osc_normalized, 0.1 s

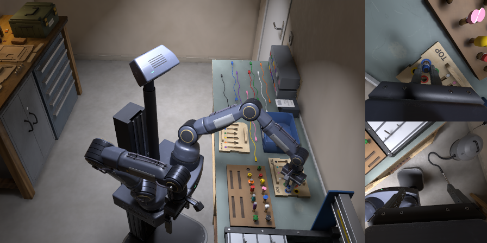R 312 -318 357, 0 0 -100, 0 -100 0, 110. L 593 293 55, 0 0 -100, -96 29 0, 20. Base. Camera 686 -892 1426, -39 64 -66, 85 52 0

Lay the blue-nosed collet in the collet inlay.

[0.000, 0.000, 0.000, 0.000, 0.000, 0.000, -1.00, 0.000, 0.001, -0.032, 0.000, 0.000, 0.000, 0.75, 0.000, 0.000, 0.000]
